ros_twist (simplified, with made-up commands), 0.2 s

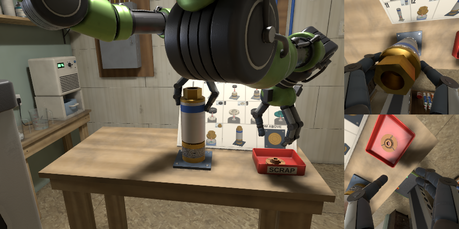R 448 -398 931, 0 0 -100, -76 -65 0, 59, tips 0 -39 145, 12 38 146, -12 38 146. L 529 -175 999, 5 21 -98, -20 -96 -21, 72, tips 0 44 145, 12 -45 147, -12 -44 146. Base. Camera -172 -237 1177, 94 18 -29, 17 -98 -4

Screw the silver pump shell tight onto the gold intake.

right_twist: {linear: {x: 0.000, y: 0.000, z: 0.000}, angular: {x: 0.00, y: 0.00, z: 0.00}}
right_gripper: {position: 0.060}
right_thumb: {thumb_x: 0.000, thumb_y: 0.000, thumb_z: 0.000}
right_index: {index_x: 0.000, index_y: 0.000, index_z: 0.000}
right_middle: {middle_x: 0.000, middle_y: 0.000, middle_z: 0.000}
left_twist: {linear: {x: -0.002, y: 0.004, z: 0.003}, angular: {x: 0.00, y: -0.02, z: -2.22}}
left_gripper: {position: 0.057}
left_thumb: {thumb_x: 0.000, thumb_y: 0.000, thumb_z: 0.000}
left_index: {index_x: 0.000, index_y: 0.000, index_z: 0.000}
left_middle: {middle_x: 0.000, middle_y: 0.000, middle_z: 0.000}
cmd_vel: {linear: {x: 0.000, y: 0.000}, angular: {z: 0.00}}
